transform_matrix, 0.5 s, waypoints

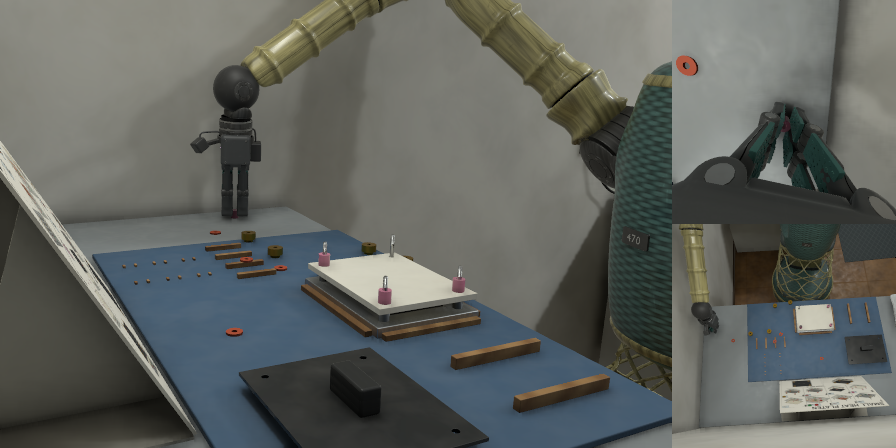R 786 -444 25, 0 -6 -100, -15 -99 6, 10. Base. Camera 990 931 342, -28 -93 -24, -96 28 3
matrix: 0.989 -0.145 0.004 0.786 -0.145 -0.988 -0.061 -0.444 0.013 0.059 -0.998 0.025; gripper: 0.010
base: 0.000 0.000 0.000

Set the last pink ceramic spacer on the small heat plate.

matrix: 0.990 -0.144 0.005 0.780 -0.144 -0.988 -0.062 -0.427 0.014 0.061 -0.998 0.084; gripper: 0.009
